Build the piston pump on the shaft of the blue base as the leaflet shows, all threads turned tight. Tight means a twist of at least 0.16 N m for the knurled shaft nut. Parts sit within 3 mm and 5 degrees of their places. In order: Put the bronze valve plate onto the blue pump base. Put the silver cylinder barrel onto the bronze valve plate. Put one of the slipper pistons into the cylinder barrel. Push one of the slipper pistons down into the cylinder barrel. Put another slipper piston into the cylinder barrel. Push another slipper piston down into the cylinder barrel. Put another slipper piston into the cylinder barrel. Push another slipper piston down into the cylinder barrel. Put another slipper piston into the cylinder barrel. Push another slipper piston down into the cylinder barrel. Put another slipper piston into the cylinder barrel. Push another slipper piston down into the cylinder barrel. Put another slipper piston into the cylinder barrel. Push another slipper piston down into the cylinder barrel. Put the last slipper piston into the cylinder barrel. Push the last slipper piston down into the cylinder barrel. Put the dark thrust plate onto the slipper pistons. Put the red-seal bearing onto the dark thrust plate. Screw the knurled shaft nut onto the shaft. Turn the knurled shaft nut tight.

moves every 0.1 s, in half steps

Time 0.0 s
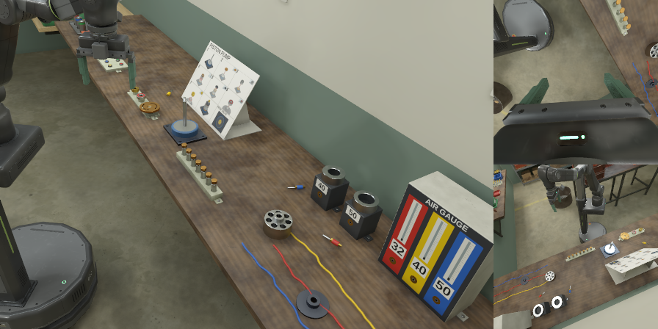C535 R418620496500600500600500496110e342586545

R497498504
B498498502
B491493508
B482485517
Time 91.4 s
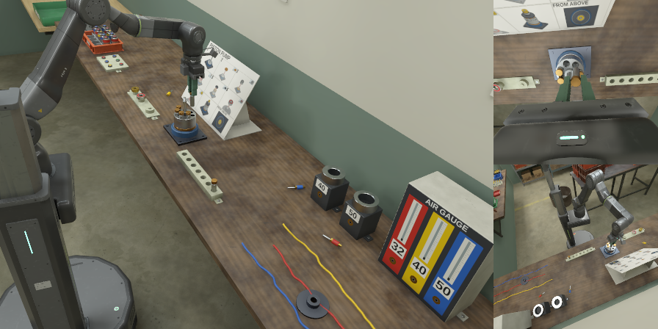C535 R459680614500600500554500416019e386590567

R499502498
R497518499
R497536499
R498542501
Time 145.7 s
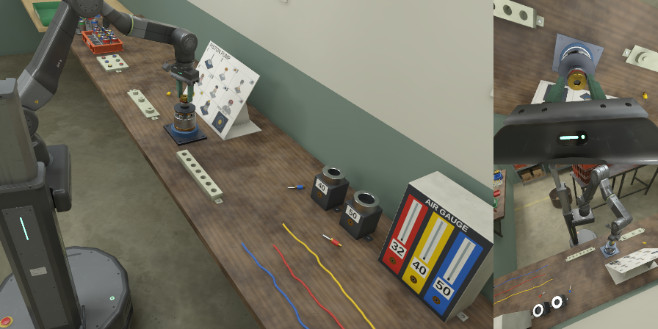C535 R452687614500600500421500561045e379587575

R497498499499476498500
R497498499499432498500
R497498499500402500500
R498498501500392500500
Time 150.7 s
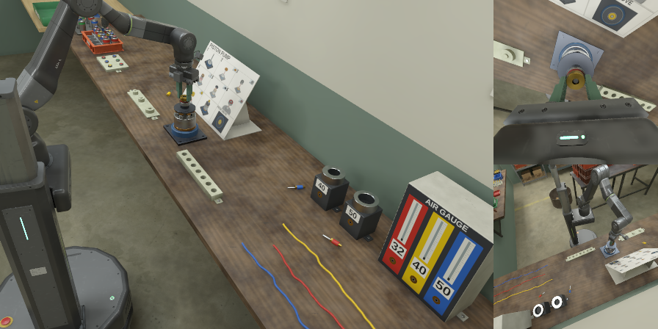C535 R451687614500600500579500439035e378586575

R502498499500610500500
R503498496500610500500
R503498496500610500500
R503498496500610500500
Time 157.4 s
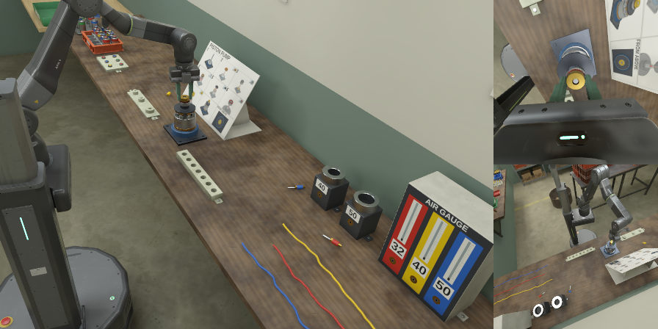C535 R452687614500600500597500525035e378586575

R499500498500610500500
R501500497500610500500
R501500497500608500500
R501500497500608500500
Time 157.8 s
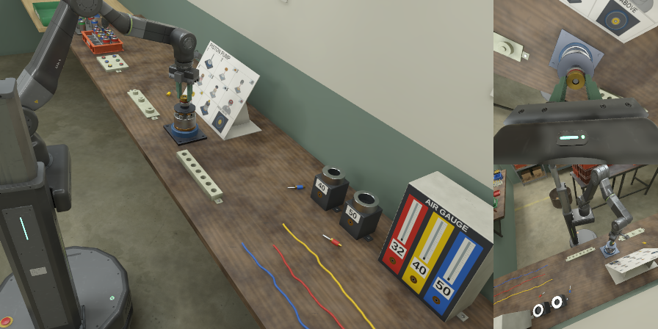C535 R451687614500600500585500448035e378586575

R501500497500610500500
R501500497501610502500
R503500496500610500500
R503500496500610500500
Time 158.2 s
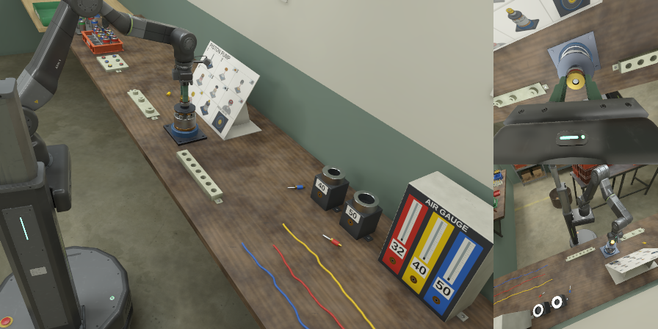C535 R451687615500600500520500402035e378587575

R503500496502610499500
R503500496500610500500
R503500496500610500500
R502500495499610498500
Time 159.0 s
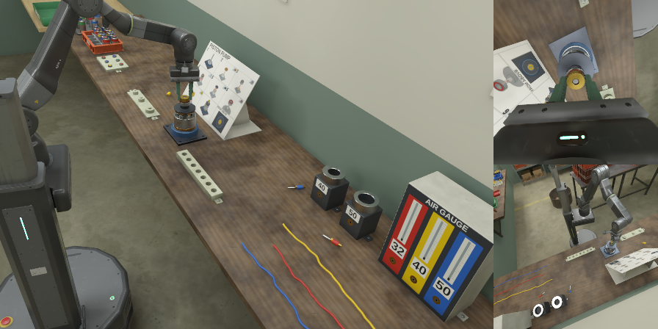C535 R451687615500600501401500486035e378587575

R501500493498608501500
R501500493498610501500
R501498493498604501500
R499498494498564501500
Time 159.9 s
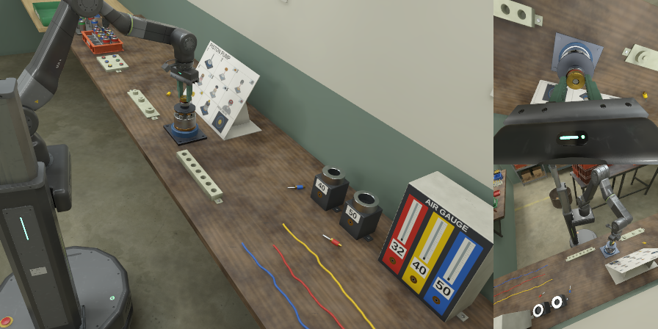C535 R452687615500600500421500561035e378587575

hold
hold
hold
hold
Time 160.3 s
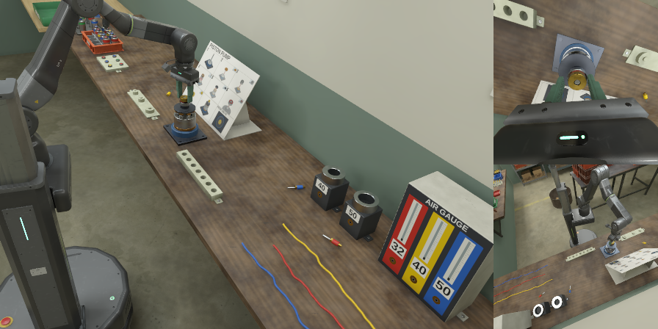C535 R452687614500600500421500561045e379587575

R498500501500492500500
R498500501500454500500
R497498499500414500500
R497498499502396499500
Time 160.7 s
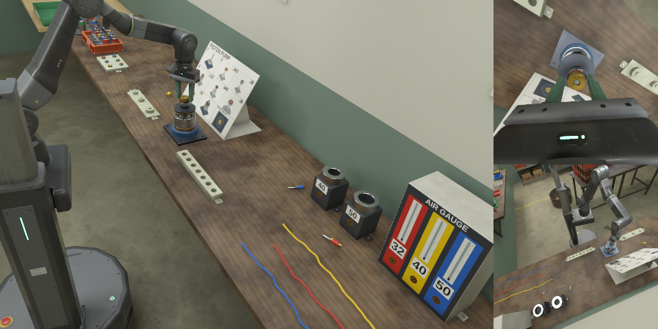C535 R452687614500600500405500532045e379587575

R499498498502392499500
R499500498500390500500
R497500499499390498500
R497498499500390500500
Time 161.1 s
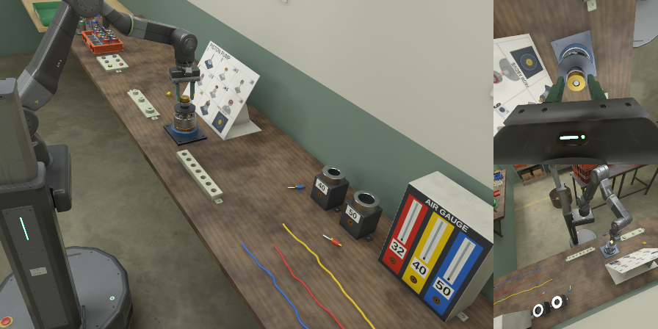C535 R452687614500600500412500453045e379587575

R497496499500390500500
R500498500500392500500
R497500499500392500500
R497500499500390500500
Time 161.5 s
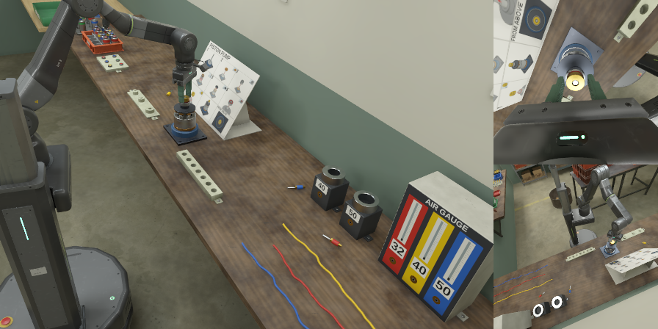C535 R452687614500600500473500404045e379587575

R499498498500390500500
R499498498500390500500
R497498499500390500500
R497500499500392500500
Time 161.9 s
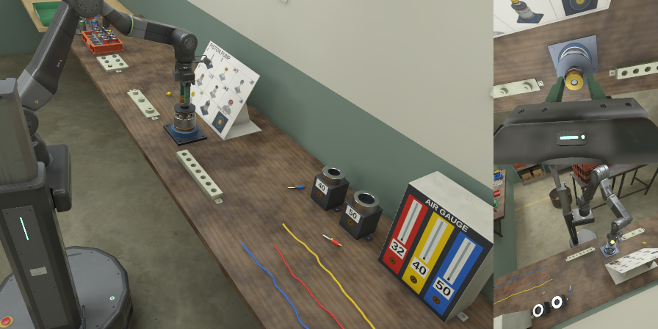C535 R452687614500600500552500415045e379587575

R498498501500392500500
R499498498500390500500
R497498499502390499500
R497500499502390499500
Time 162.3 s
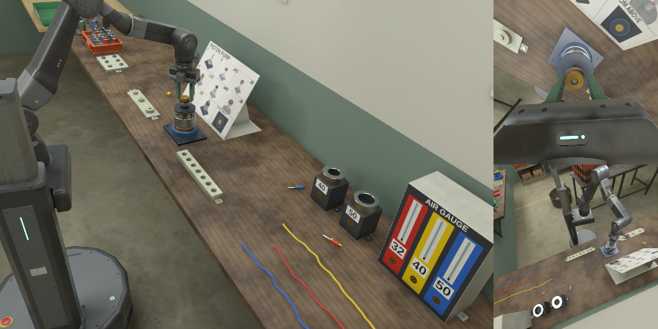C535 R452687614500600500595500469045e379587575

R497498499499390498500
R499498498499392498500
R498498501500392500500
R499500498500390500500
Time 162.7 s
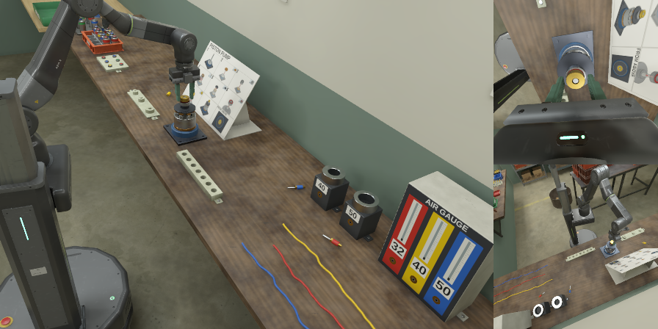C535 R452687614500600500588500548045e379587575

R497500499500390500500
R497498499500392500500
R498498501500398500500
R499498498500436500500
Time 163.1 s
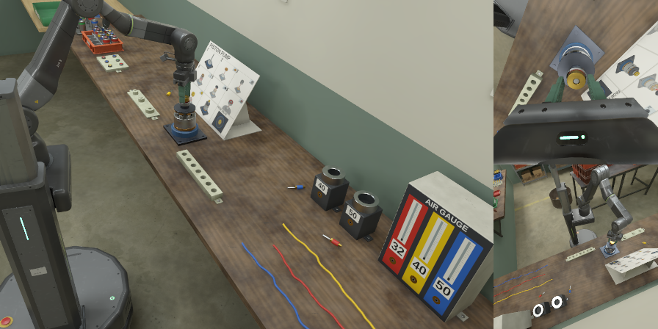C535 R452687614500600500526500596045e379587575

R499498498502476499500
hold
R497500499500500500477
hold
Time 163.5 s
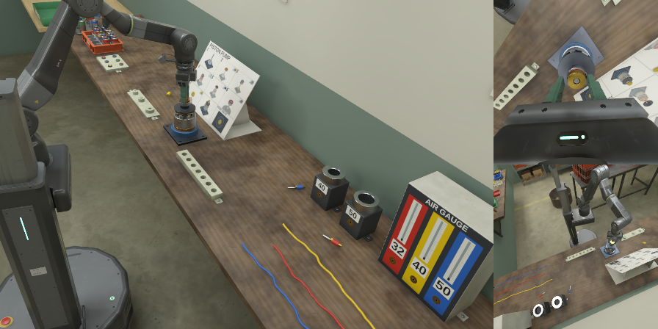C535 R452687614500600500507500600045e379587575

hold
hold
hold
hold
hold
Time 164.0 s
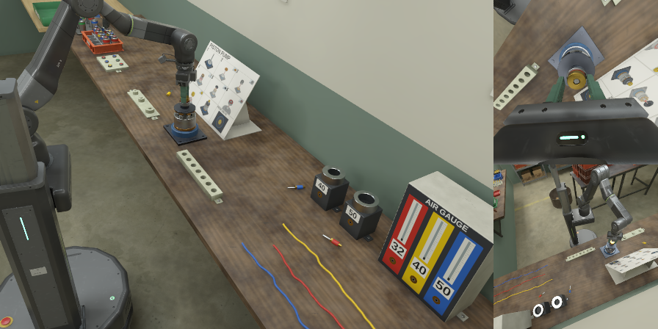C535 R452687615500600501507499600035e379587575

hold
hold
hold
R498498496500546500500
R498498496500590500500
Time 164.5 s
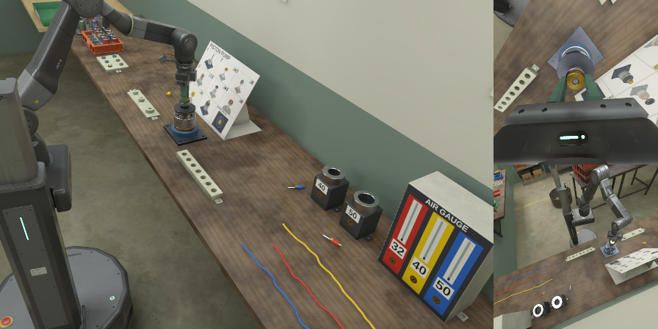C535 R452687615500600501519499598035e379587575

R498498496498608501500
R498498496498610501500
R498498496500610500500
R499498498500610500500
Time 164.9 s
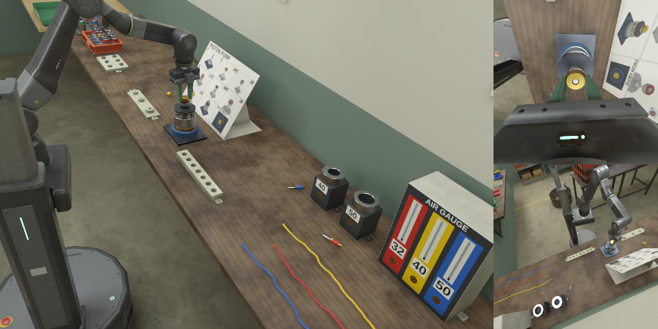C535 R452687614500600501584500554035e378587575

R499498498498610501500
R499498498500610500500
R499498498500610500500
R501498497500610500500
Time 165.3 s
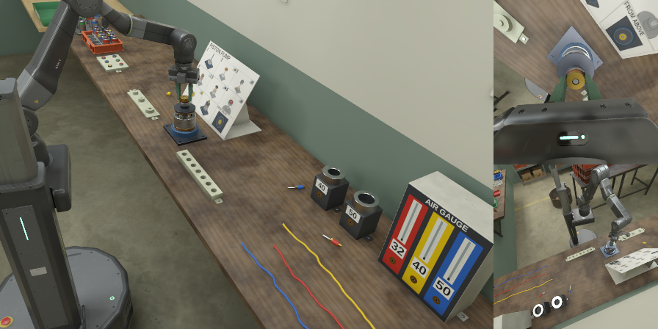C535 R451687614500600500597500475035e378587575

R502498499500610500500
R502498499500610500500
R502498499500610500500
R503498496502608499500
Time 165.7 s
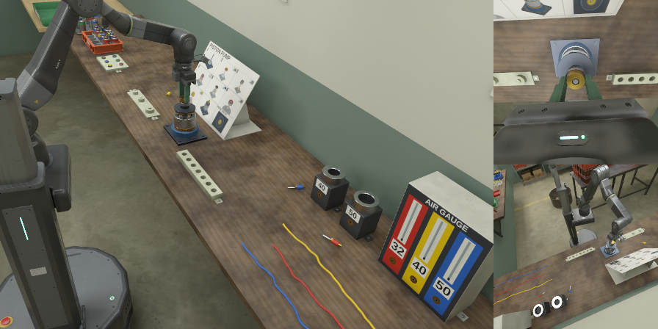C535 R451687614500600500548500412035e378587575

R503498496502608499500
R503498496500610500500
R503498496500610500500
R503498496502610499500
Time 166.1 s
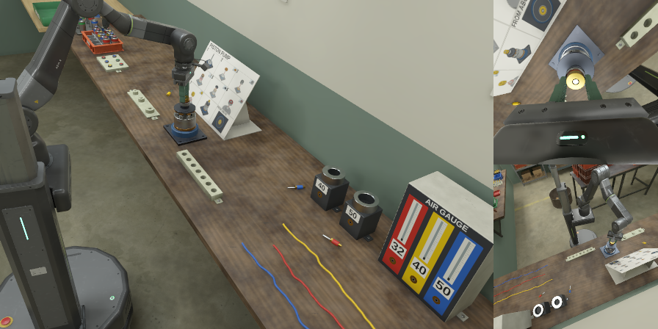C535 R451687615499600500480500402035e379587575

R504498494499610498500
R504498494499610498500
R504498494499610498500
R502498495499610498500
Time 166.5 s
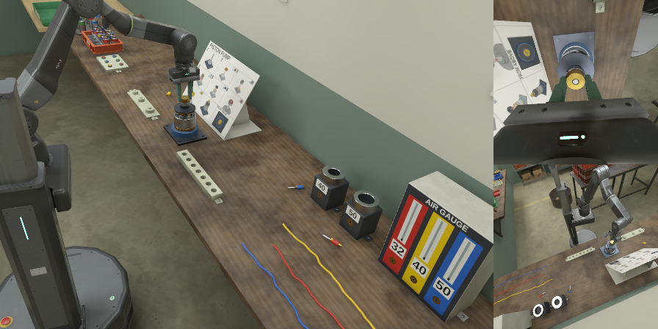C535 R451687615499600500410500456035e379587575

R501498493499610498500
R501498493500610500500
R501498493500610500500
R501498493498602501500
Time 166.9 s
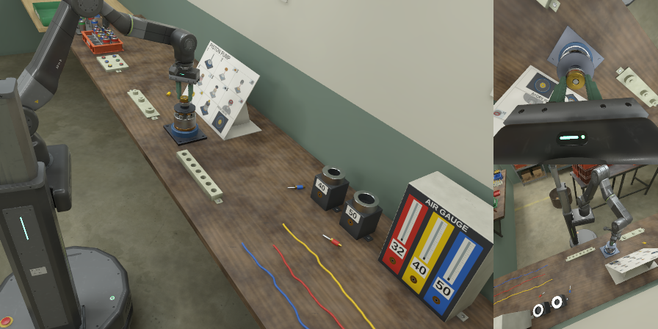C535 R452688615500600501403500526035e379587575

R501498493498564501500
R499498494500524500500
hold
hold
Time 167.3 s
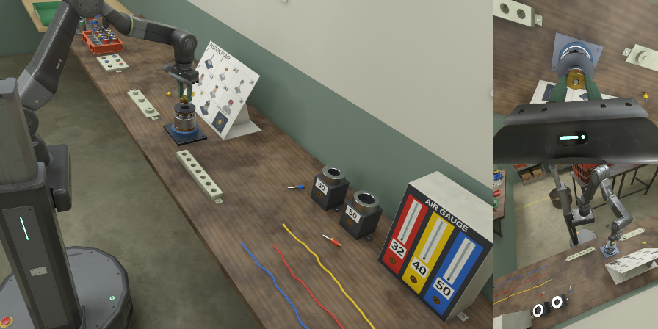C535 R452688615500600501421500561035e379587575

R499498494498498501510
hold
hold
R499498494500500500500
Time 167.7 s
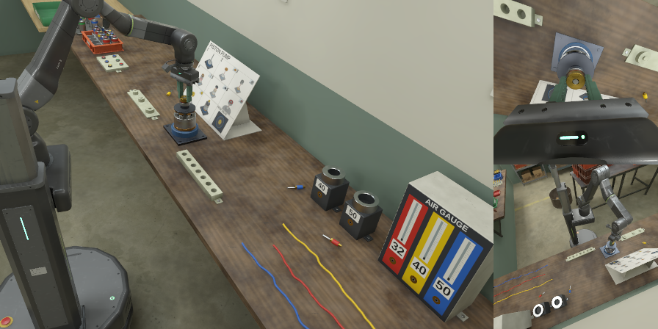C535 R452688615500600500421500561043e379587575

hold
hold
R497498499500492500500
R497498499500454500500
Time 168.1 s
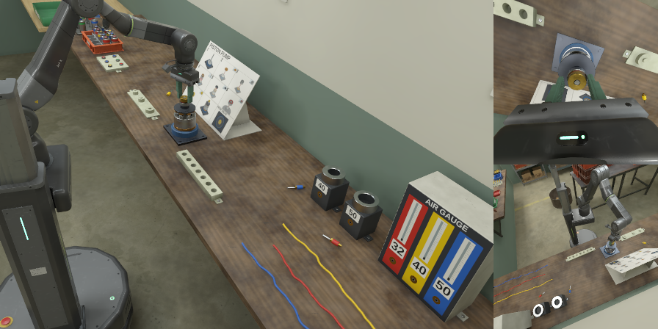C535 R452687614500600500417499556045e379587575

R497498499499414498500
R498498501499394498500
R498498501500390500500
R499500498500390500500
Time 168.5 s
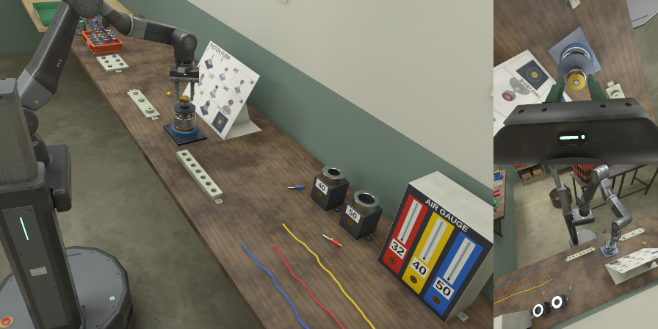C535 R452687614500600500402500482045e379587575

R499500498500392500500
R497498499500392500500
R497498499500390500500
R497498499500390500500
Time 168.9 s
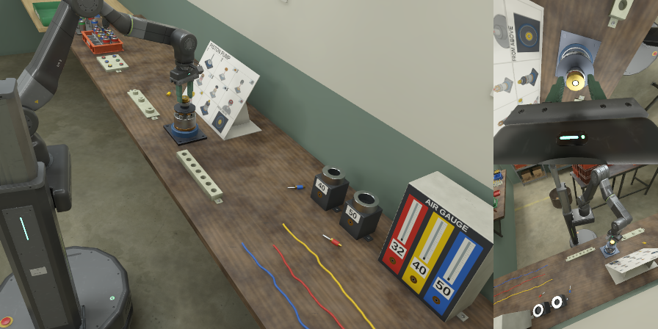C535 R452687614500600500445500416045e379587575

R499498498500390500500
R499498498500390500500
R497500499500390500500
R497500499500392500500
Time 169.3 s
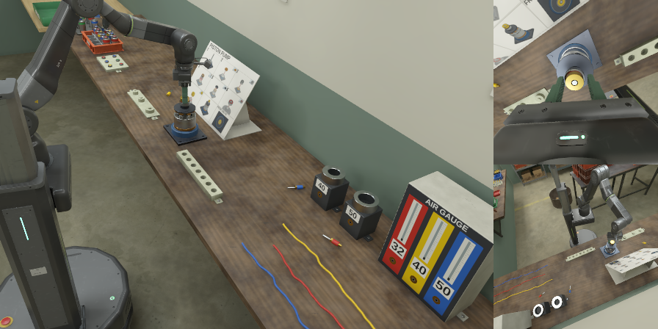C535 R452687614500600500524500403045e379587575

R497498499500392500500
R500498500500390500500
R500498500500390500500
R497500499500390500500
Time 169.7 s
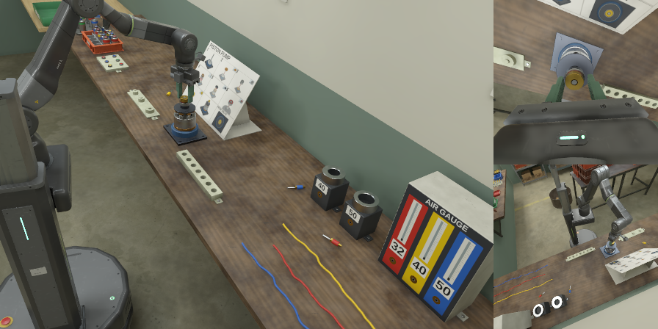C535 R452687614500600500587500451045e379587575

R497498499500392500500
R497498499502392499500
R497498499502390499500
R497500499499390498500
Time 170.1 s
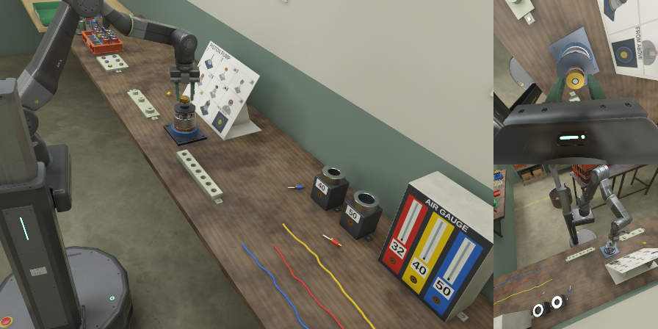C535 R452687614499600501598500519045e379587575

R499498498499390498500
R499498498500390500500
R499498498500392500500
R497500499500392500500
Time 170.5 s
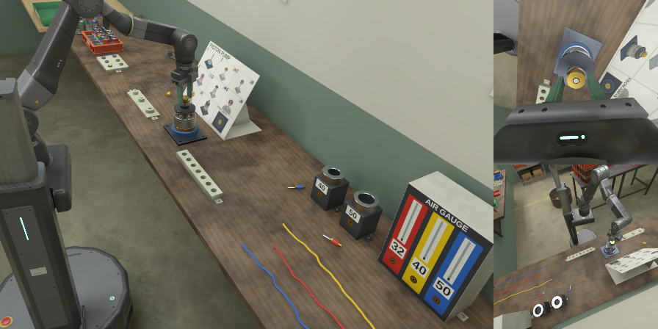C535 R452687614500600500545500589045e379587575

R497500499500398500500
R497498499500436500500
R498498501502476499500
hold
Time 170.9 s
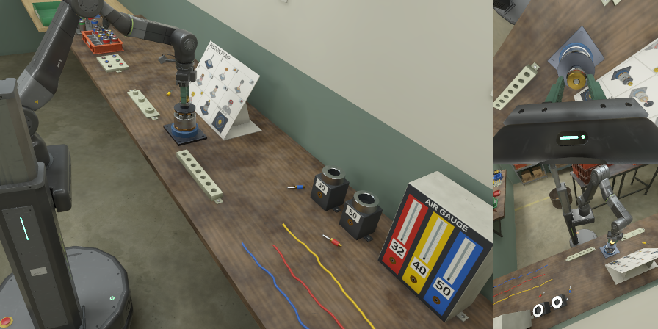C535 R452687614500600500507500600045e379587575

R499498498500500500477
hold
hold
hold
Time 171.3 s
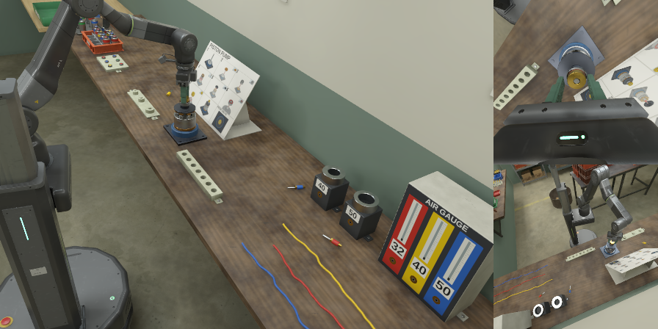C535 R452687614500600500507500600045e379587575

hold
hold
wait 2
R496500497500546500500
R496500497500590500500
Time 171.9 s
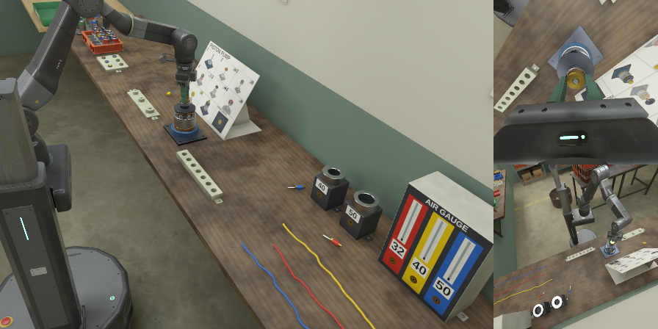C535 R452687615500600501519499598035e379587575

R496500497498608501500
R496500497498610501500
R496500497500610500500
R499500498500610500500
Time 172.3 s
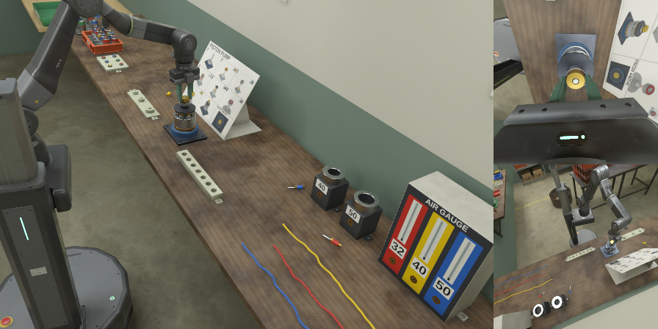C535 R452687614500600501584499554035e378587575

R499500498500610500500
R499500498500610500500
R500500500500610500500
R500500500500610500500
